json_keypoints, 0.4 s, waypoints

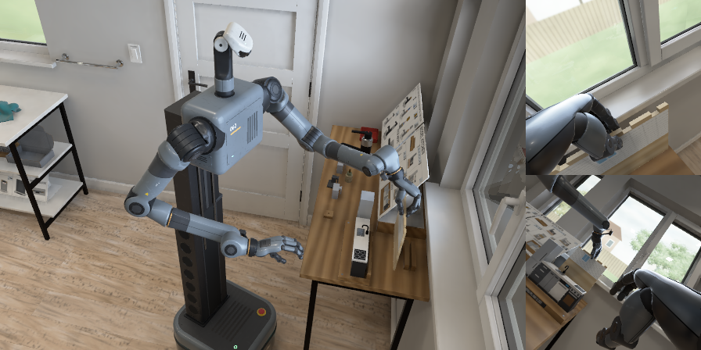R 399 -109 1034, 61 37 -71, 61 36 71, 63, tips 17 7 124, 27 86 125, 6 86 125, -16 86 121. L 687 226 1126, 9 -24 -97, -96 -26 -2, 3, tips 17 -35 123, 24 -54 125, 6 -54 124, -13 -53 120. Base. Camera 885 -1121 2240, -41 68 -61, 85 53 2
{"right": {"points": [326.4, -152.8, 1118.1, 374.1, -123.8, 1004.1, 424.5, -94.1, 1062.9], "thumb": [17.0, 6.6, 123.6], "index": [27.1, 86.0, 124.6], "middle": [5.6, 86.3, 124.7], "ring": [-16.1, 86.1, 121.0]}, "left": {"points": [676.8, 255.1, 1241.7, 676.6, 222.8, 1125.6, 698.4, 228.7, 1126.1], "thumb": [16.9, -34.8, 123.1], "index": [24.1, -53.8, 124.8], "middle": [5.6, -53.8, 123.8], "ring": [-13.1, -52.9, 120.4]}, "base": [0.0, 0.0, 0.000]}

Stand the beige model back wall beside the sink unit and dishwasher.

{"right": {"points": [325.7, -152.7, 1118.4, 373.4, -123.8, 1004.4, 423.8, -94.1, 1063.2], "thumb": [16.9, 6.4, 123.6], "index": [27.4, 85.6, 124.6], "middle": [5.6, 86.5, 124.8], "ring": [-16.4, 86.0, 120.9]}, "left": {"points": [600.3, 231.0, 1247.2, 603.9, 195.3, 1132.3, 622.8, 201.6, 1132.7], "thumb": [19.9, -56.8, 114.5], "index": [23.1, -40.8, 119.3], "middle": [5.6, -49.1, 121.6], "ring": [-13.2, -49.7, 119.1]}}
